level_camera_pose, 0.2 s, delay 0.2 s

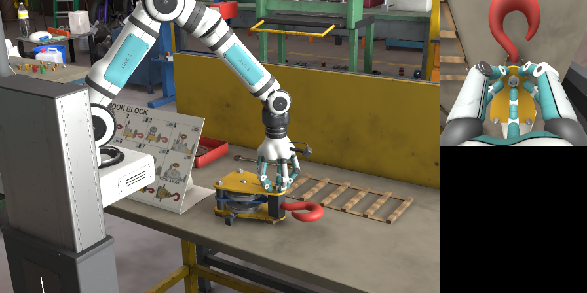R 132 715 1567, 0 100 0, -100 0 -2, 37, tips 0 -26 146, 25 -8 146, 16 22 146, -16 22 146, -26 -9 146. Base. Camera 833, -1 35 94, 100 4 0
R533679642500600500400500498037t500500500i500500500m500500500r500500500l500500500 B500500500

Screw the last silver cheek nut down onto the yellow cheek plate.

R533679642500600500400500502027t500507500i493503500m496494500r504494500l506502500
